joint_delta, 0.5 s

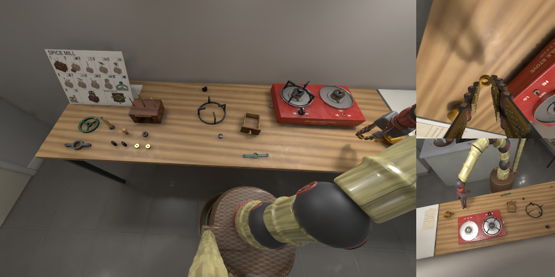R joints 56 13 28 82 7 37 -5, 438 -562 103, 25 -24 -94, 81 58 7, 23. Torso joints 112. Base. Camera 39 190 736, 47 3 -88, 5 -100 0

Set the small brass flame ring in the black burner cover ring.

R426583445387498583506492 B500500500
